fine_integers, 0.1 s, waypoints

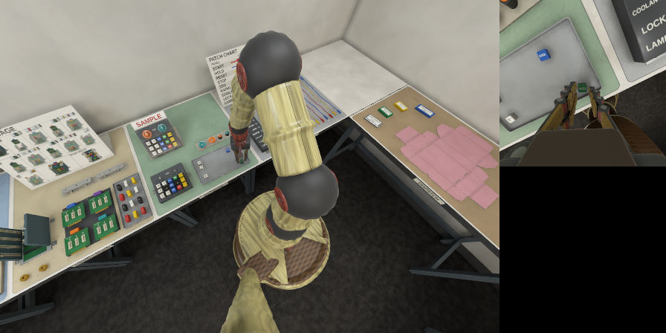R 428 -109 49, 0 0 -100, -57 -82 0, 26. Camera 26 151 885, 36 -28 -89, -62 -79 0
42759,-10918,4937,29975,-9303,16,2600

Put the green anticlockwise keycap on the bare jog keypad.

42838,-10899,4397,29972,-9465,-41,2600
